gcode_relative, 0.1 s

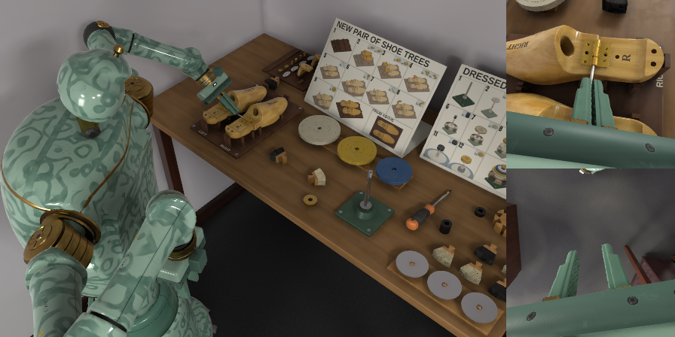R 324 -249 1118, 0 0 -100, 21 98 0, 30. L 273 532 926, 66 -27 -70, -59 -77 -26, 2. Base. Camera 575 -771 1982, -14 69 -71, 99 13 -6

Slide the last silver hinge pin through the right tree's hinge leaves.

T2 G91 G1 X1.8 Y-1.9 Z0.0 A0.0 B0.0 C0.0 S0.0
